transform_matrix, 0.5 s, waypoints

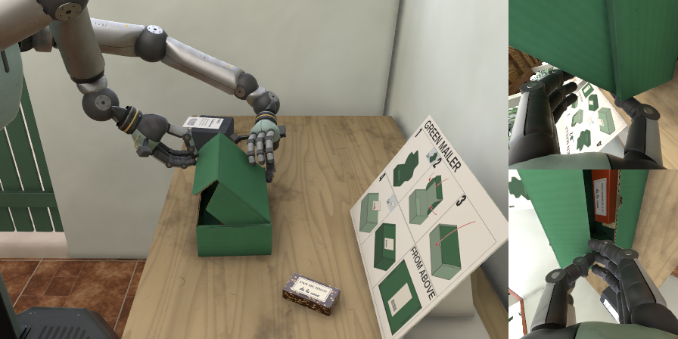R 527 65 933, 78 16 -61, -61 -4 -79, 0, tips 0 -6 144, 23 2 146, 0 8 147, -23 3 145. L 704 100 881, 1 -94 -33, 26 32 -91, 49, tips 0 34 145, 23 -33 146, 0 -33 146, -23 -33 147. Base. Camera 717 -919 1465, -3 87 -50, 100 4 0
right matrix: 0.144 -0.615 0.775 0.527 -0.987 -0.035 0.156 0.065 -0.069 -0.788 -0.612 0.933; gripper: 0.000; thumb: 0.000 -0.006 0.144; index: 0.023 0.002 0.146; middle: 0.000 0.008 0.147; ring: -0.023 0.003 0.145
left matrix: -0.964 0.265 0.009 0.704 0.079 0.322 -0.943 0.100 -0.253 -0.909 -0.332 0.881; gripper: 0.049; thumb: 0.000 0.034 0.145; index: 0.023 -0.033 0.146; middle: 0.000 -0.033 0.146; ring: -0.023 -0.033 0.147
base: 0.000 0.000 0.000

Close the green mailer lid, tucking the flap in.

right matrix: 0.145 -0.616 0.774 0.529 -0.987 -0.036 0.156 0.066 -0.068 -0.787 -0.613 0.932; thumb: 0.000 0.002 0.140; index: 0.023 -0.001 0.144; middle: 0.000 0.002 0.144; ring: -0.023 0.000 0.144
left matrix: -0.966 0.259 0.011 0.703 0.076 0.323 -0.943 0.099 -0.248 -0.910 -0.331 0.881; gripper: 0.050; thumb: 0.000 0.034 0.144; index: 0.023 -0.032 0.147
